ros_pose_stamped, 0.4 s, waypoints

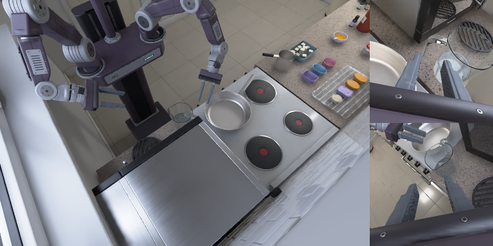R 374 -164 319, 29 75 -59, 81 -52 -26, 45. L 513 177 162, 41 -71 -58, -83 -56 9, 35. Camera 951 -211 998, -41 25 -88, 60 80 -6
right_pose: {position: {x: 0.3735, y: -0.1636, z: 0.3195}, orientation: {x: -0.809, y: -0.378, z: -0.325, w: 0.312}}
right_gripper: {position: 0.0452}
left_pose: {position: {x: 0.5127, y: 0.1774, z: 0.1620}, orientation: {x: 0.793, y: -0.398, z: 0.386, w: 0.251}}
left_gripper: {position: 0.0346}

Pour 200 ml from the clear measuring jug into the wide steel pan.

right_pose: {position: {x: 0.3310, y: -0.2026, z: 0.3560}, orientation: {x: -0.827, y: -0.337, z: -0.333, w: 0.304}}
left_pose: {position: {x: 0.5397, y: 0.1452, z: 0.1185}, orientation: {x: 0.800, y: -0.407, z: 0.380, w: 0.222}}
